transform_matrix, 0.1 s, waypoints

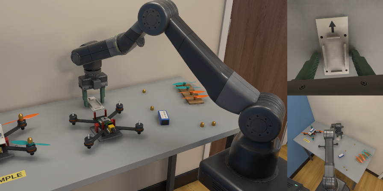R 678 260 16, -1 1 -100, -5 -100 -1, 64. Camera -379 734 624, 74 -51 -45, -56 -83 3
matrix: 0.999 -0.051 -0.007 0.678 -0.051 -0.999 0.005 0.260 -0.008 -0.005 -1.000 0.016; gripper: 0.064

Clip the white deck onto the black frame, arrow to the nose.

matrix: 0.999 -0.051 -0.007 0.679 -0.051 -0.999 0.006 0.260 -0.007 -0.005 -1.000 0.016; gripper: 0.024
